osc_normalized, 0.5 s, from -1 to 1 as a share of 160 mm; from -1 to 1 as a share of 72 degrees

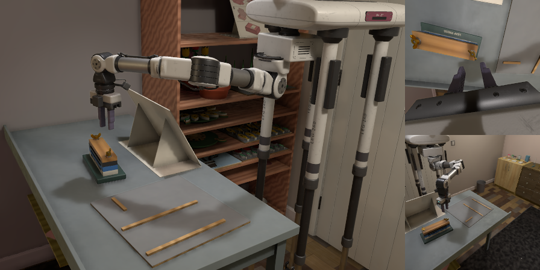R 815 -175 216, 0 0 -100, -44 90 0, 34. Base. Camera 1135 1133 677, -45 -82 -35, -88 47 3

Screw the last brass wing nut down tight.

[0.001, 0.001, 0.029, 0.000, 0.000, 0.000, 0.37, 0.000, 0.000, 0.000]
